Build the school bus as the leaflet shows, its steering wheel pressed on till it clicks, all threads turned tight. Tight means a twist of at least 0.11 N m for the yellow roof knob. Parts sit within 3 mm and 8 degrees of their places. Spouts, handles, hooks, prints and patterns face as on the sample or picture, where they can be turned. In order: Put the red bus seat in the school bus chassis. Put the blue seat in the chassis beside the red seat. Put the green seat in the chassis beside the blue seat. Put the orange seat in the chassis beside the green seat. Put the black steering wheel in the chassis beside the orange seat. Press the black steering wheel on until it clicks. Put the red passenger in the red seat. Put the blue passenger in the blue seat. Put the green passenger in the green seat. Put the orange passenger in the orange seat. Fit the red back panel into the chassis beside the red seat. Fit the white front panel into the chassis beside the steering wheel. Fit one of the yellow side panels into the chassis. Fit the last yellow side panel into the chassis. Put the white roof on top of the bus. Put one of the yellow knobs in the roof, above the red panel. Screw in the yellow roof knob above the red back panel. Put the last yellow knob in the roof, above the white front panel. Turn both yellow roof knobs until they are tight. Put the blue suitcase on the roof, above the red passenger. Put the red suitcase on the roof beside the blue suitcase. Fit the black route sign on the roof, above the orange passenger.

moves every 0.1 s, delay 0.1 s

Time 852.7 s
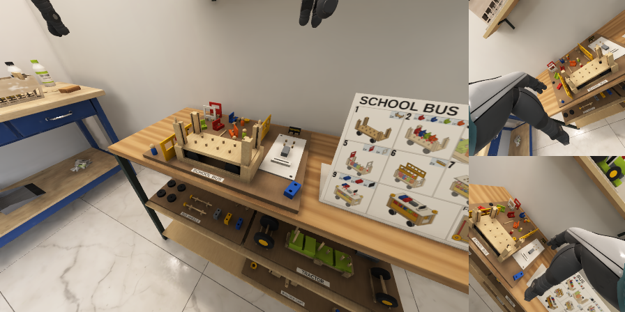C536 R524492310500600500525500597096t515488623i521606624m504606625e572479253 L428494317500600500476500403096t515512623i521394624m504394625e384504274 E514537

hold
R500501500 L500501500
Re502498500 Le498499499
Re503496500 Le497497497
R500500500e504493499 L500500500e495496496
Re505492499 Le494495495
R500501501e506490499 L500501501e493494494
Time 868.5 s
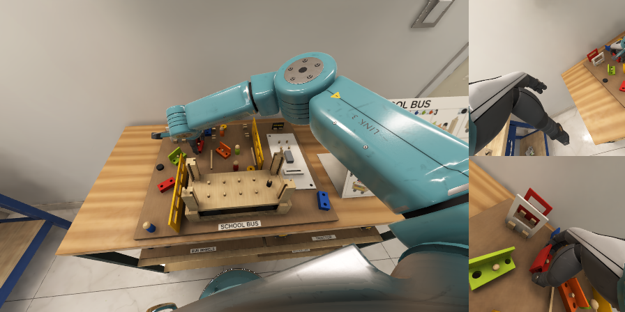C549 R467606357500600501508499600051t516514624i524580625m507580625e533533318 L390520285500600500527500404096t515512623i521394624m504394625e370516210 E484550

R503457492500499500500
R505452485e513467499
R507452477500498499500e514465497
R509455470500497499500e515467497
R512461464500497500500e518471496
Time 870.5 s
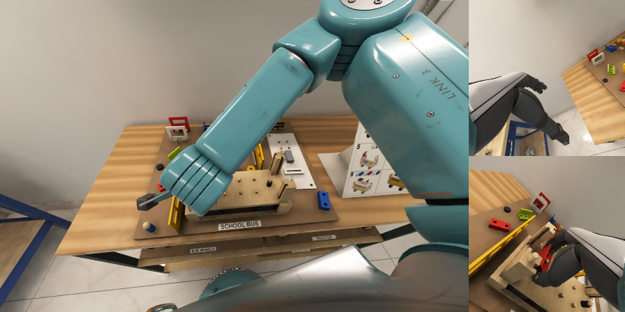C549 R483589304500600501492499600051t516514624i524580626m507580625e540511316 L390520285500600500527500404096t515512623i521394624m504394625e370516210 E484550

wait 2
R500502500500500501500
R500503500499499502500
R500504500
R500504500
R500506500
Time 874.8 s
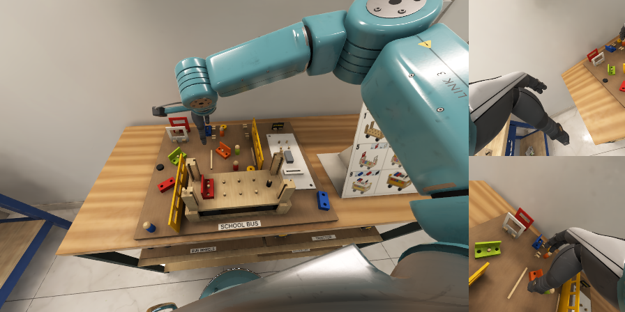C549 R477581350499600501491499600080t515499624i524594626m506594625e552514319 L390520285500600500527500404096t515512623i521394624m504394625e370516210 E484550

R492514550e483519503
R492517549501500500500
R493521544
R493525539
R494527530
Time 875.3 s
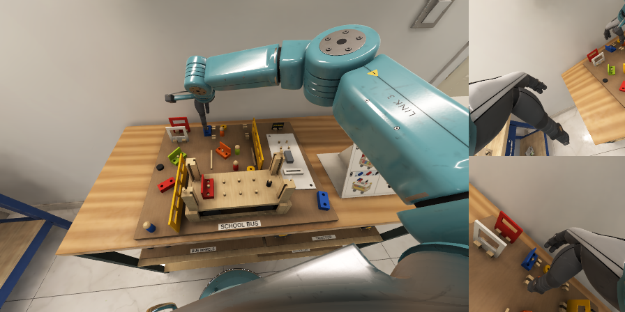C549 R474589376500600501490499600080t515499624i524595626m506594625e543524320 L390520285500600500527500404096t515512623i521394624m504394625e370516210 E484550

R496527520
R497523511
R498518505
R498511501
hold
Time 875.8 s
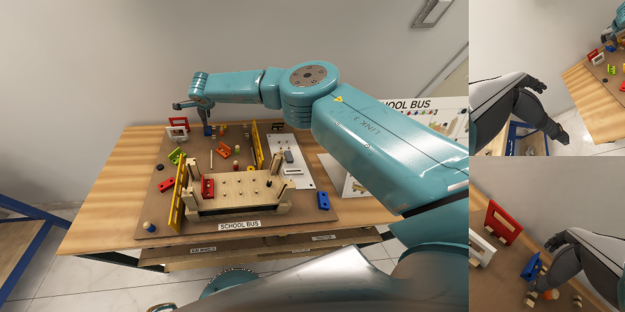C549 R473601384500600501490499600080t515499624i524595626m506594625e535536319 L390520285500600500527500404096t515512623i521394624m504394625e370516210 E484550

R500500500
hold
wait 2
R500508500t500505500i500496500m500495500
R500516500
R500518500500500499500t500505500m500495500
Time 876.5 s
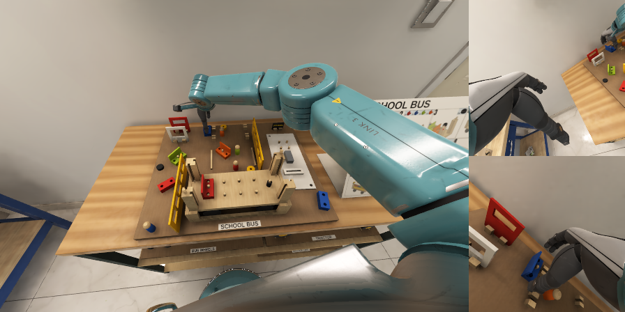C549 R473602384500600502490498600078t515500624i524594626m506593625e535537319 L390520285500600500527500404096t515512623i521394624m504394625e370516210 E484550

R500515500t500505500i500496500m500495500e495506498
R500512499m500495500e496504498
R500509500t500504500i500496500m500495500
R500505500t500504500i500496500m500495500
Rt500504500i500496500m500495500
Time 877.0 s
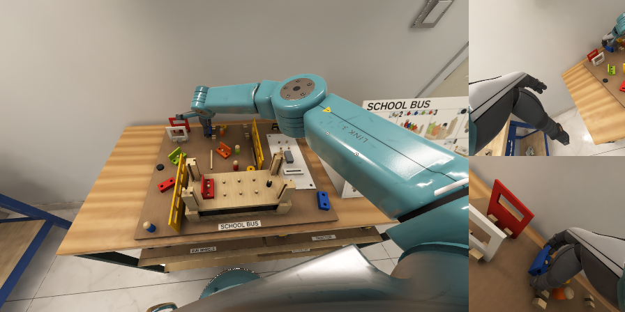C549 R473610384500600502490499600064t516507624i524588626m506585625e533541318 L390520285500600500527500404096t515512623i521394624m504394625e370516210 E484550

Rt500504500i500496500m500495500
Rt500504500i500496500m500495500
Rt500499500i500496500m500498500
Ri500495500m501500500
Ri500495500
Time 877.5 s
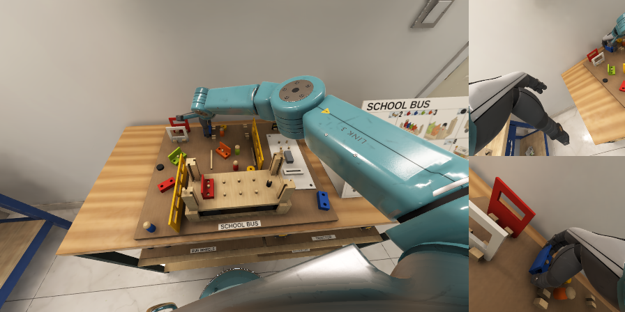C549 R473610384500600502490498600054t516511625i524581626m506579626e532542318 L390520285500600500527500404096t515512623i521394624m504394625e370516210 E484550

Ri500495500
Rt500503500i500499500m500498500
R500495500t500510500i499497500m499495499
R500487499t501517499i499495499m499493498
R502477495t501517498i499492499m500493498
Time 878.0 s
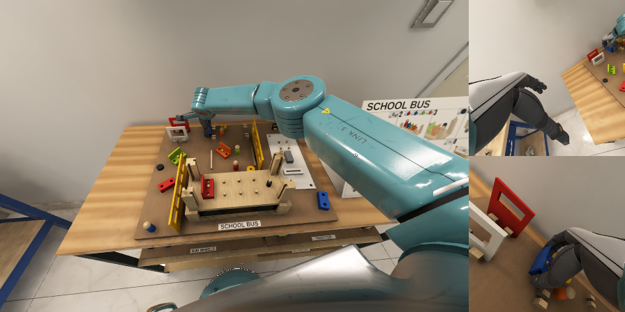C549 R473610384500600502490498600053t515510625i524578626m507578626e533541318 L390520285500600500527500404096t515512623i521394624m504394625e370516210 E484550

R504469487t501517498i499490498m500491498
R506466477e524467506
R509468465e527465505
R512473456t500517498e528468503
R514478451e528471500
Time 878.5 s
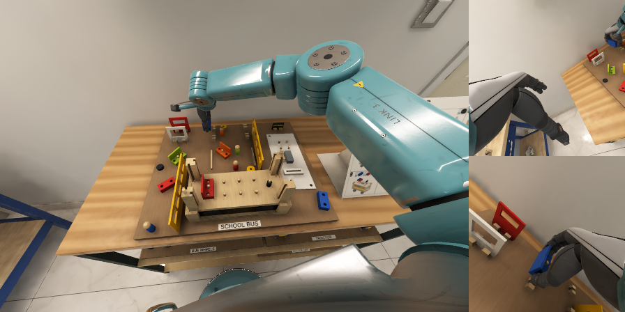C549 R475594375500600502490498600051t516511625i524577625m506577625e543527320 L390520285500600500527500404096t515512623i521394624m504394625e370516210 E484550

R515483449
R515487448
R515491447499501499500
R515493447e510484496 Le500500499
R515495446e508485496
